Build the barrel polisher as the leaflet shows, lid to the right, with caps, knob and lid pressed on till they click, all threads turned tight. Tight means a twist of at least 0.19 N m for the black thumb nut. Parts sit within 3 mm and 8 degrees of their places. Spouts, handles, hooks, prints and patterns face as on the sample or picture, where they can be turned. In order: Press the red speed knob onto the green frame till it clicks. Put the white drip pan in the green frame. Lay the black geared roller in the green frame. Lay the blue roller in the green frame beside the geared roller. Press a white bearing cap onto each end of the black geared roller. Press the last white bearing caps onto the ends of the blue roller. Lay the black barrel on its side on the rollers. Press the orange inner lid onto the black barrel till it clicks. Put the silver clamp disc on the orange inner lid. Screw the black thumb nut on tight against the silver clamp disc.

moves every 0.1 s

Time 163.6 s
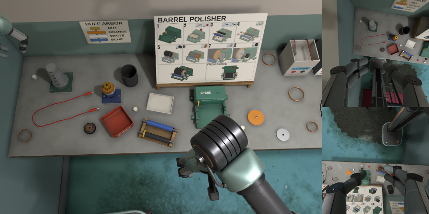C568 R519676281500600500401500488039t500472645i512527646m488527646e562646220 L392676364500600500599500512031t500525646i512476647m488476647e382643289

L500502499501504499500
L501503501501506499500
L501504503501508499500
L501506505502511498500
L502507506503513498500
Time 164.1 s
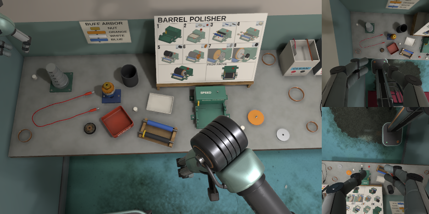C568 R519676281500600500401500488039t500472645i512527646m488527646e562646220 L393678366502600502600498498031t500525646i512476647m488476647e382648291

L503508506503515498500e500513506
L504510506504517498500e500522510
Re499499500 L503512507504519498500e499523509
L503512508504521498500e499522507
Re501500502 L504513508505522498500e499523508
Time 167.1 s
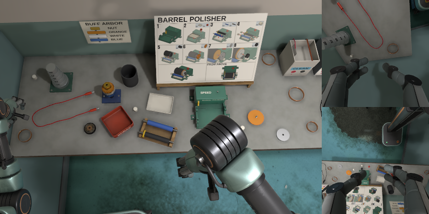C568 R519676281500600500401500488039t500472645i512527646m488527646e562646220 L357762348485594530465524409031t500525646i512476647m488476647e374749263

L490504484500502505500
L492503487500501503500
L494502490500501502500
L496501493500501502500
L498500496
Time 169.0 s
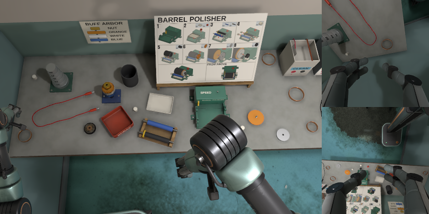C568 R518676281498600499401498485039t500472645i512527646m488527646e562646221 L353763342479593531461521410031t500525646i512476647m488476647e374752257

R493502500498494505500
R492502500498493506500
R490503501498491506500
R489503501498490507500
R487503501497488509500
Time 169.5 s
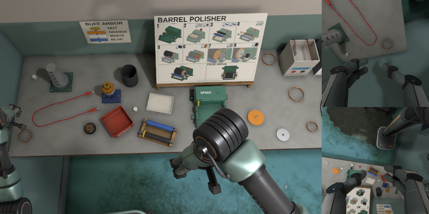C568 R514678282488599494405487471039t500472645i512527646m488527646e564648225 L353763342479593531461521410031t500525646i512476647m488476647e374752257

R486503501497487511500
R485503502498487512500
R484502502498486513500
R483502501498485514500
R482501501499484515500
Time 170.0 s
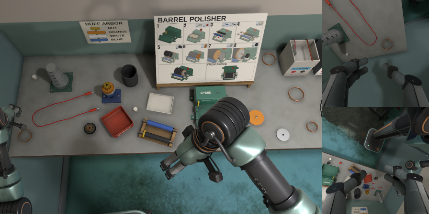C568 R505680284468593484422464449039t500471645i512527646m488527646e566652231 L353763342479593531461521410031t500525646i512476647m488476647e374752257

R481500502499484517500
R481500502499484519500
R481499502500484520500
R482497503501484522500
R481495503502485524500
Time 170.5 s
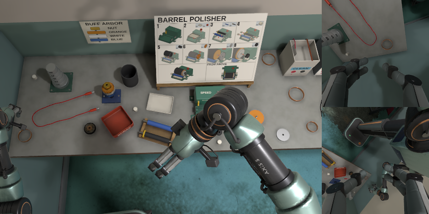C568 R496680285447579471454444432039t500471645i512527646m488527646e568658239 L353763342479593531461521410031t500525646i512476647m488476647e374752257

R482494503503486526500
R483493505504488527500
R484492507504489528500e502522512
R487491508505491529500e501519512
R488490510506493531500e501524510
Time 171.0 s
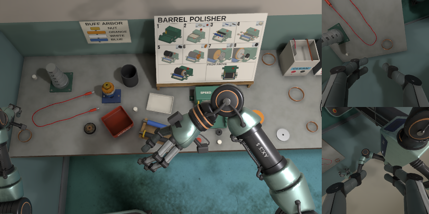C568 R486676289422547458503437422039t500471645i512527646m488527646e569671247 L353763342479593531461521410031t500525646i512476647m488476647e374752257

R491490512506496531500e500527510
R494489515507499532500e500529509
R498490517507502533500e499530508
R501492519507505533500e498530505
R504494522507509532500e496531504
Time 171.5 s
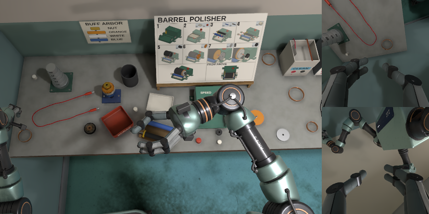C568 R483669298409500459538461416039t500471645i512527646m488527646e569687251 L353763342479593531461521410031t500525646i512476647m488476647e374752257

R508496526507513531500
R512499528506516530500
R517504530505519530500
R520509531504522527500
R524515533503526525500
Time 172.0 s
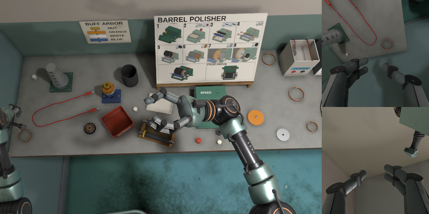C568 R492669316417447485521493403039t500471645i512527646m488527646e566705249 L353763342479593531461521410031t500525646i512476647m488476647e374752257

R527522534501530523500
R530529533498531520500
R533537532495533516500
R536548533491536513500
R536560531485537509500
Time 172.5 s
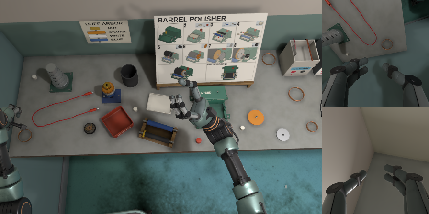C568 R510688337446423533464486408039t500471645i512527646m488527646e560722241 L353763342479593531461521410031t500525646i512476647m488476647e374752257

R535577531477536505500
R528586530470530501500
R514578525467517499500
R500561520468505499500
R492550517469498501500
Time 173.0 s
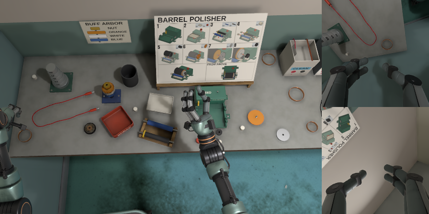C568 R523729354472454585432447449039t500471645i512527646m488527646e553732229 L353763342479593531461521410031t500525646i512476647m488476647e374752257

R488540515471495503500
R487533512473494503500
R488530509473495503500
R491528507474497503500
R494527504475499503500
